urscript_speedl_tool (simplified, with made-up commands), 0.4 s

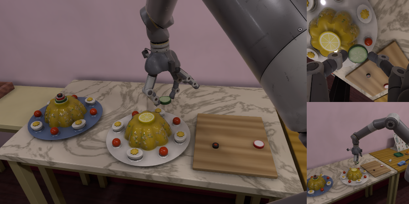R 9 441 734, 3 100 2, 84 -4 55, 43, tips 0 -34 176, 30 120 161, 0 32 178, -30 120 161. Base. Camera 592, -4 53 85, 100 7 0

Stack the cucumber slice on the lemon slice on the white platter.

speedl(in_tool([0.017, -0.159, 0.022, 0.00, 0.00, 0.00]), a=5)
rq_move(187)
set_thumb([0.000, 0.003, 0.000])
set_index([0.000, 0.000, 0.000])
set_middle([0.000, 0.000, 0.000])
set_ring([0.000, 0.000, 0.000])
set_base([0.000, 0.000, 0.000])
